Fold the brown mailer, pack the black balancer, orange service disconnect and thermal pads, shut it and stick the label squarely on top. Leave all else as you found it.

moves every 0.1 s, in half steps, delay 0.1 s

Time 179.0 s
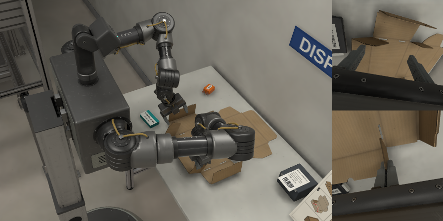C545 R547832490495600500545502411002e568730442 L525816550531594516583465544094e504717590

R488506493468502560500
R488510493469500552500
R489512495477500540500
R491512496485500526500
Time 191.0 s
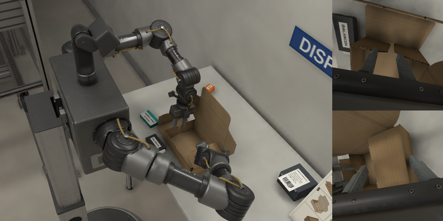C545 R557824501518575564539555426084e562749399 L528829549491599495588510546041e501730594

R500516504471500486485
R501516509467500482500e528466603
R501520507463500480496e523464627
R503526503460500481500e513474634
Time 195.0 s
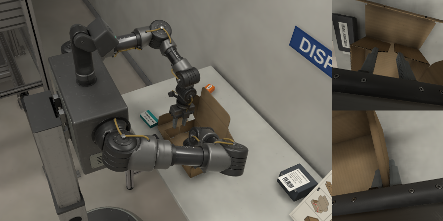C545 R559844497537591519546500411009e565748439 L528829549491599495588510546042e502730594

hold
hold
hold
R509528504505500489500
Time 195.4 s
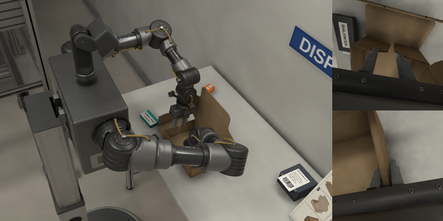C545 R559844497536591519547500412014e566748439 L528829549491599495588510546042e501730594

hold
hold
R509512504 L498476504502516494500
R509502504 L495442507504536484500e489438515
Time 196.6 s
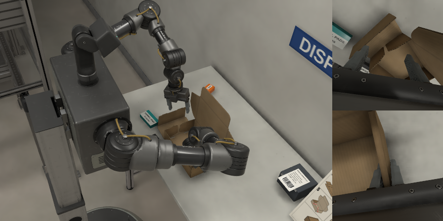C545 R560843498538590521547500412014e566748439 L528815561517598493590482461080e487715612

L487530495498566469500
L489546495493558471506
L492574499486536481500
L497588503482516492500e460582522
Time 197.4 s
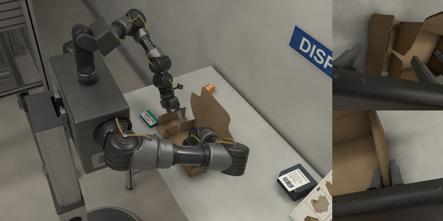C545 R560843498538590521547500412014e566748439 L525833563534588467541455421110e470735625

hold
hold
L502502501
L504504500499500502500
hold
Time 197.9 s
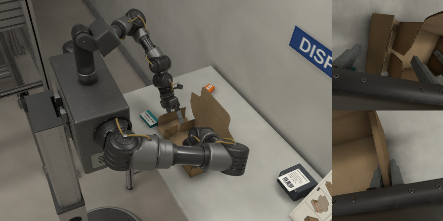C545 R560843498538590521547500412014e566748439 L525833563534588467541455421110e470735625

hold
L500500500
hold
L502510494498500499500
L507526483496500500500
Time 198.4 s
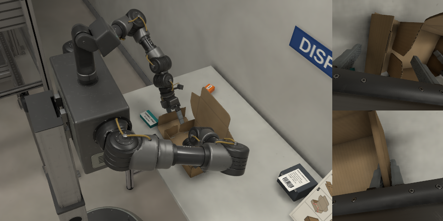C545 R560843498538590521547500412014e566748439 L525833563533588467541455421110e470735625

L509526480
L508508482
L508486486
L508468486502498494500
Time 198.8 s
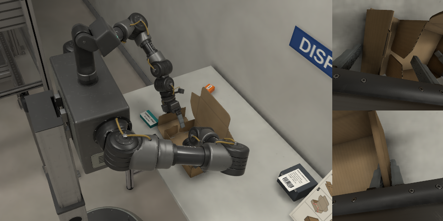C545 R560843498538590521547500412014e566748439 L527837559533588465541453422110e472739623

L510460481503494488500
L515458476504492486500
L516462472503490484500
L518466468501490481500
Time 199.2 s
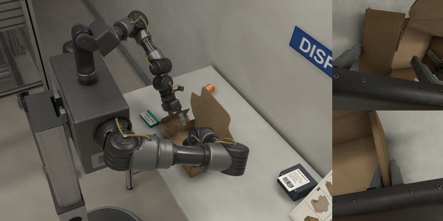C545 R560843498538590521547500412014e566748439 L528831556538587468541453422110e473736623

L518472467502490479500
L518476467502488479500
L518482467501488481488
L518488468499490482500e512524488
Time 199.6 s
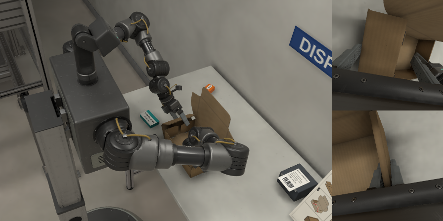C545 R560843498538590521547500412014e566748439 L532823550554580474540449424110e475737621

L512496477497494488500
L507498490498498495500
hold
L503500499
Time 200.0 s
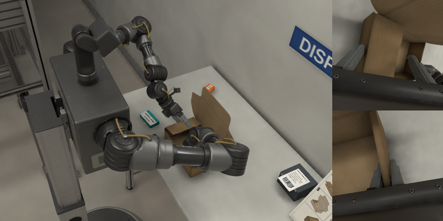C545 R560843498538590521547500412014e566748439 L534822545562575477539445426098e477741619

hold
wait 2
L500506506499502497491
L498512514498502495470
L497516518501502498500
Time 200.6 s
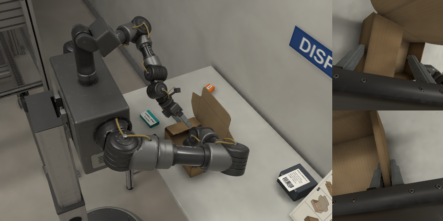C545 R560843498538590521547500412014e566748439 L534822545562574476538444426098e476742620

L496516514507502503461
L501514503518500510500
L504514495528500516489
L505516493535500519500
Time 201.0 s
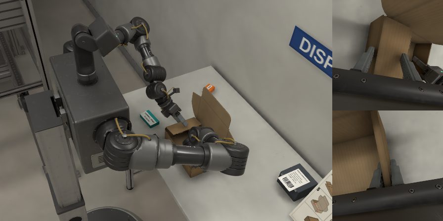C545 R560843498538590520547500412014e566748439 L533825548560577480539450423056e477742619

L503520497540500519497
L502524501540500519500e600462381
L503528503540498519494e588478379
L502530505534498517500
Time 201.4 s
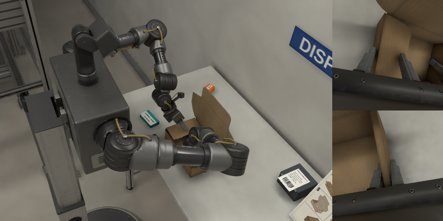C545 R560843498538590520547500412014e566748439 L533829547550587502543477413052e497733599

L500530506529498514493
L498530510
L497532507506500502492
L496530509
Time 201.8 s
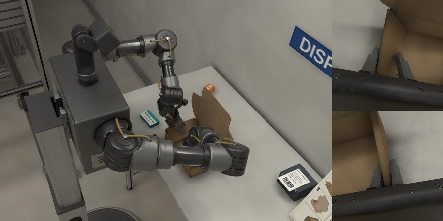C545 R560843498538590521547500412014e566748439 L533835548541589520545499411039e506735583

L496526509500500500490e491526511
L496520514e487524514
L497518512499500502490e489518511
L497514512501500503491
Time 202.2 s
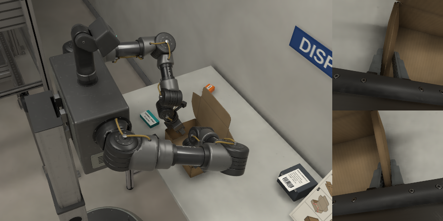C545 R560843498539590520547500412014e566748439 L532840550542589520545499411022e505739585

L499510508499500502494
L499510508
hold
L500508506502500501500
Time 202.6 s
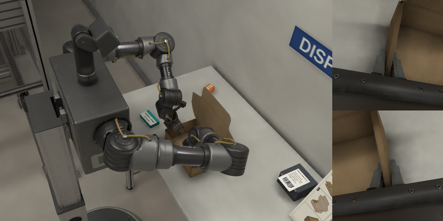C545 R560843498538590520547500412014e565748439 L532841551541589520545499411012e504740587

hold
hold
hold
hold
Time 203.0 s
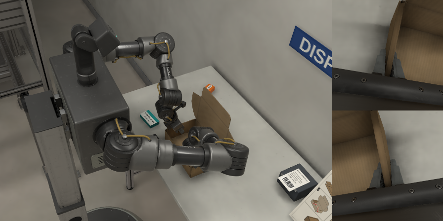C545 R560843498538590520547500412014e565748439 L532841551542589520545499411011e504740587

hold
hold
hold
L500506504
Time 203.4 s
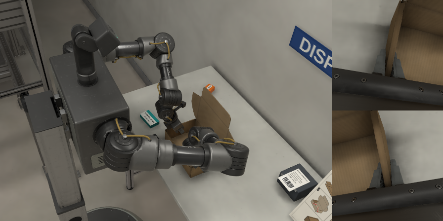C545 R560843498538590520547500412014e565748439 L532841551541589520545499411011e504740587

hold
hold
L501516503
L502526501
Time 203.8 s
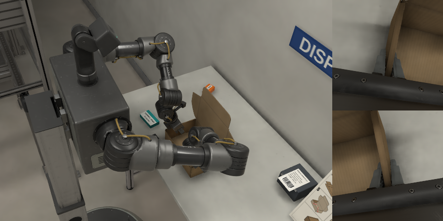C545 R560843498538590520547500412014e566748439 L532841551541589520545499411011e504740587

L502530501
L502534501e490538502
L504532502501500498497e487542505
Le488538503
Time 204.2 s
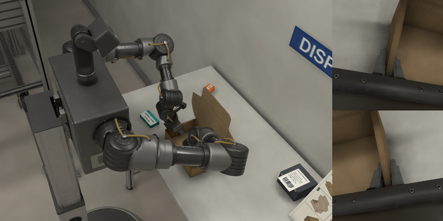C545 R560843498539590520547500412014e566748440 L531843551539590520545500411010e503743588

L507526503
hold
L508524501505500489497
L508524501505500489504
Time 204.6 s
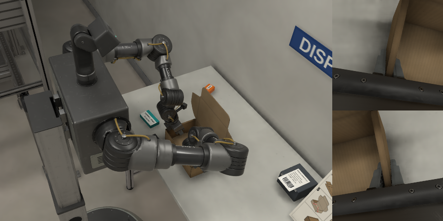C545 R559843497539590520547500412014e565748439 L531844551536591519545500411009e502745589

L507524503
L507524503505500489505
hold
L507524505
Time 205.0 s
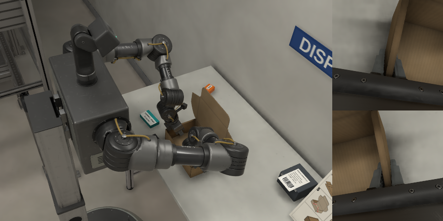C545 R559843497539590520547500411014e565748439 L531844551536591518545500411014e501745590

hold
hold
R504506502502500496512 L507508505509500489512
R504504502502500496522 L507494505509500489522
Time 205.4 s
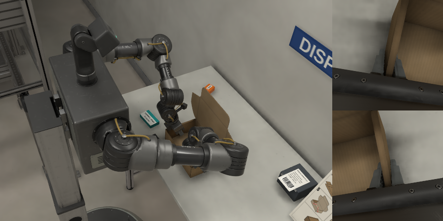C545 R559843497539590520547500411014e565748439 L531844551536592517545499410014e501745590

R504496502 L507488505507498490500
R504486502502500496510e503488503 L505480504503498493504
R500462500501502498500e507468509 L503460503
R496446498500504500500e507456514 L499446502503500499500
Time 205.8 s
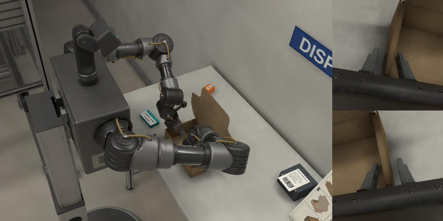C545 R560842498539590521547500411040e566747440 L532841551539590519545499411040e502743589

R496460498 L499460502502500501500
hold
R502500501 L500500500500500500500
hold
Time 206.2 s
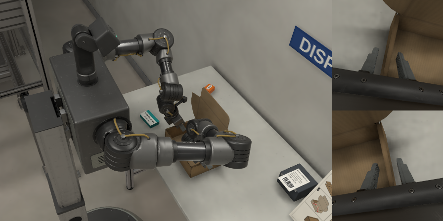C545 R559834497539590520545500411040e567741442 L532833552539590520545500411040e503737589

R500494500499500502503 L500496500499502502503
R493460495498500504500 L494458498498504504500
R490424492498500506500 L486422496497512507509
R492406492498502506500e506400511 L478428495497538507500
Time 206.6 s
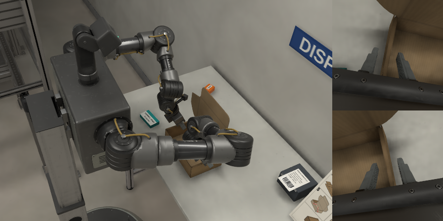C545 R559828497538591520545500411043e567738442 L531827551538591518543500410048e503734590

R495410496e500394515 L471452496499564508508
R497446501 L460472496500574506500
R499484502 L454484491497576503509
L445496486497578503500
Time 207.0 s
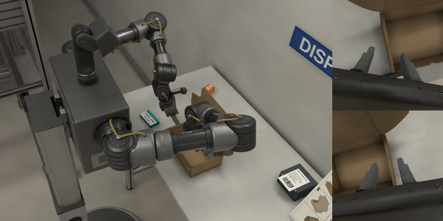C545 R558813496536591518544501410043e568720443 L524818550537593500498501400064e495725603

R503500499 L437506480496578500505
L423518472494578498500e427544560
L416528469495576496500e434552548
L411538465496576494500e438564539
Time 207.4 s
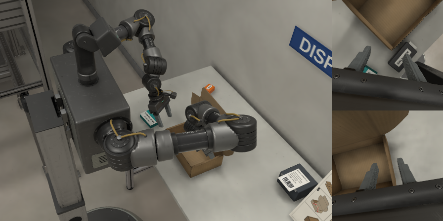C545 R558813496536591518544501410043e568720443 L509820546531592477444499417071e481731618

L413540463496572494500e444566529
L443528476498546495500e465542516
Le486514507
hold
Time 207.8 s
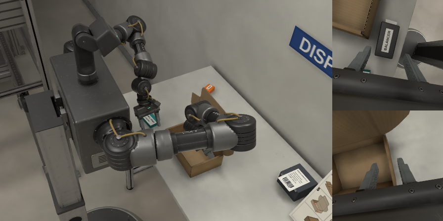C545 R558813496536591518544500410043e568720443 L495826540523591465415501447071e470743623

L501500498499500502500
hold
hold
hold
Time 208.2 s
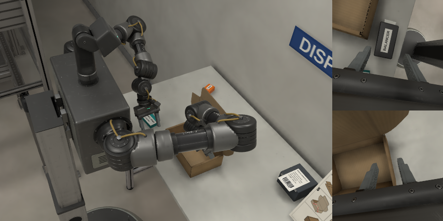C545 R558813496536591518544500410043e568720443 L495826540522591464415500447071e470743624

hold
R499500497
R497498497 L500498500
hold
hold
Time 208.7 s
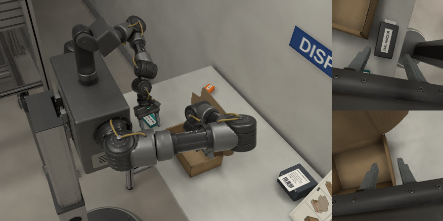C545 R558813496536591518544500410043e568720443 L495826540522591464415500447071e470743624

hold
L507534490
L513566479
L515574474
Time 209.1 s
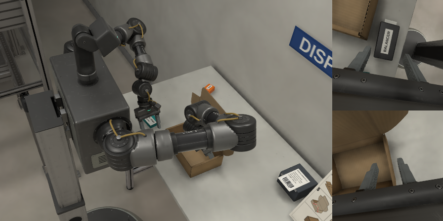C545 R558813496536591518544500410043e568720443 L496831538522591464415500447071e470745623

L517570475e509556473
L513552479e507540479
L507530488e503524488
L503514493e500514496
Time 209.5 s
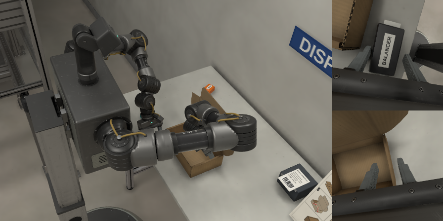C545 R558813496536591518544500410043e568720443 L499843534521591464415499448071e472758617

L499506497e498506499
L500502500e499500502
hold
hold
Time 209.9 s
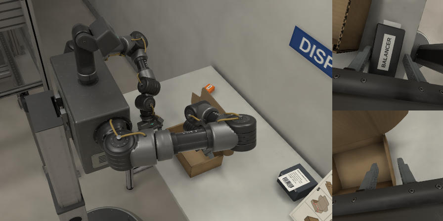C545 R558813496536591518544500410043e568720443 L499846533522591464415500447071e472759616

L501498498500500500460
R500500500 L500498500500500500460
L500500500500500500460
L500500500500500500460
L500498500500500500490
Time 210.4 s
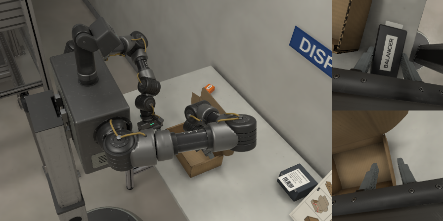C545 R558813496536591518544500410043e568720443 L499845533522591464415500447058e472759616

L500488500500500500490
L500470500500500500490
L500436500
L500414500
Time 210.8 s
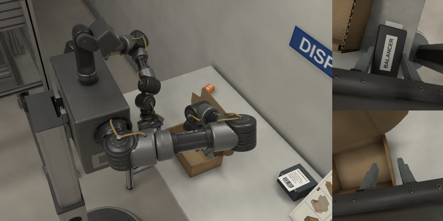C545 R558813496536591518544500410043e568720443 L499842533522591464415500447057e473757617

L498440499
hold
hold
hold
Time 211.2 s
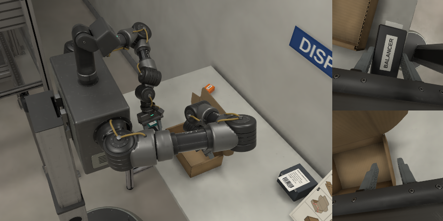C545 R558813496536591518544500410043e568720443 L499830533522591464415500447057e477748618

R512500471 L525464502500476500500e529460488
R528500438 L549428503502452501500e560420471
R535500422 L564416499503442503500e577396452
R534500425 L570424493503438503500
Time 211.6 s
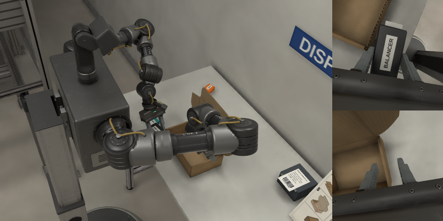C545 R561813490536591518544500410043e569720435 L504823534527591468425499433057e483740615

R521500455 L575434493504438502500
L579444492504438502500
L585464488502436501500
L588488483503436499500
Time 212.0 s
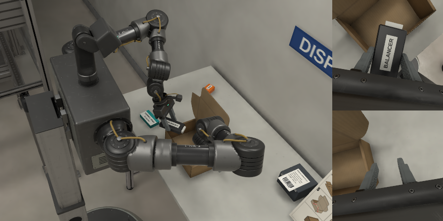C545 R565813479536591519544501410043e569721421 L518810532536592483457500410057e498719598

L587516474503434497500
L580538471502432496500e550522387
L564558477500432496500
L549568488500436494500
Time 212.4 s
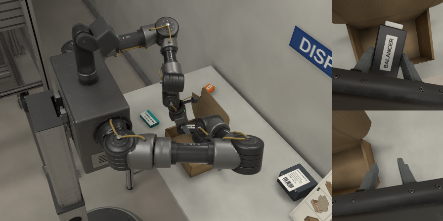C545 R565813480536591518544500410043e569720422 L538811527539592506512501401057e510717576

L525580497500456494500
L508592501500476496500
L499598502499490497500
L497596501
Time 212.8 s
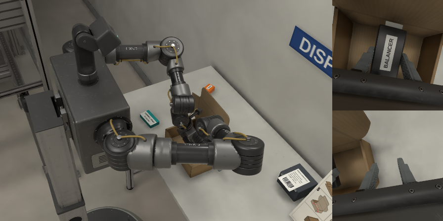C545 R565813480536591518544500410043e569720422 L545828525538591519544500410057e513732562

L498568499
L498540499
L497520501e494524508
R498500499 L497510503e493524510
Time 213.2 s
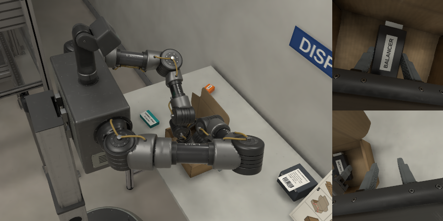C545 R565813480536591518544500410043e569720422 L546843525538590520546500411057e512744560

L497504501
L500502500500500500510
L500500500500500500507
hold
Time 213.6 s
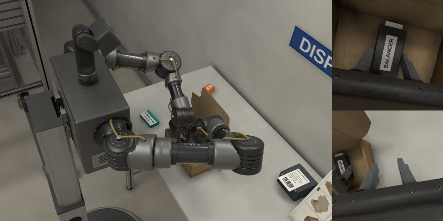C545 R565813480536591518544500410043e569721422 L545844525538590519546500411057e511747562

hold
hold
hold
R478500491497500501500 L500456500
R455502479497500503500 L500410500
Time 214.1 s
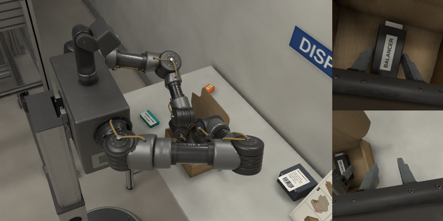C545 R565813480536591518544500410043e569721422 L545844525538590519546500411064e511747562

R445500475 L497390501500500500503e513406510
R451498477503500499500 L492396508e512382497
R471496486503500497500 L480416537499498502500e500390520
R490500493 L464444570498496504500e483424560
